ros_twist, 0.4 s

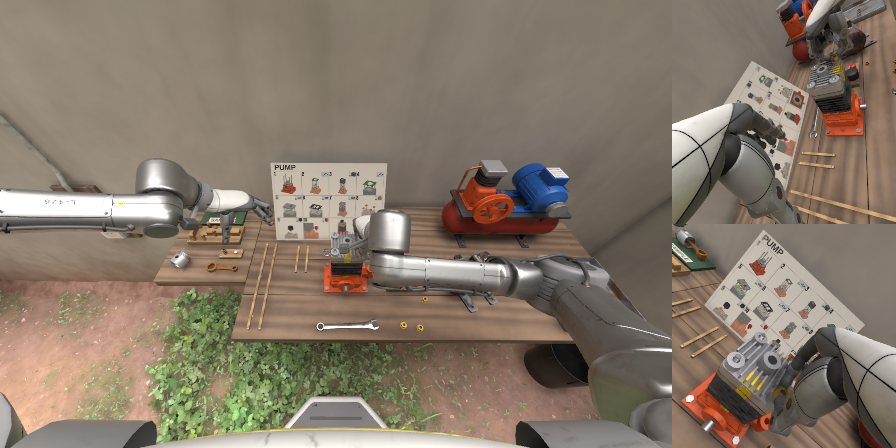R 529 -67 223, 0 -1 -100, 99 16 0, 4, tips 17 36 122, 19 65 124, 7 49 67, -11 47 60. L 548 236 279, 0 0 -100, -62 79 0, 104, tips 9 10 133, 25 -111 135, 7 -113 136, -11 -113 132. Base. Head 0 49. Camera 134 3 781, 66 0 -75, 0 -100 0

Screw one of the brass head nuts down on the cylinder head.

right_twist: {linear: {x: 0.001, y: -0.002, z: -0.001}, angular: {x: -0.01, y: 0.02, z: 2.01}}
right_gripper: {position: 0.010}
right_thumb: {thumb_x: -0.003, thumb_y: -0.008, thumb_z: 0.000}
right_index: {index_x: -0.003, index_y: 0.011, index_z: 0.000}
right_middle: {middle_x: 0.000, middle_y: -0.006, middle_z: 0.025}
right_ring: {ring_x: 0.000, ring_y: -0.011, ring_z: 0.022}
left_twist: {linear: {x: -0.001, y: -0.003, z: 0.001}, angular: {x: 0.00, y: 0.00, z: 0.00}}
left_gripper: {position: 0.103}
left_thumb: {thumb_x: 0.000, thumb_y: 0.000, thumb_z: 0.000}
left_index: {index_x: 0.000, index_y: 0.000, index_z: 0.000}
left_middle: {middle_x: 0.000, middle_y: 0.000, middle_z: 0.000}
left_ring: {ring_x: 0.000, ring_y: 0.000, ring_z: 0.000}
cmd_vel: {linear: {x: 0.000, y: 0.000}, angular: {z: 0.000}}
head: {pan: 0.00, tilt: 0.00}
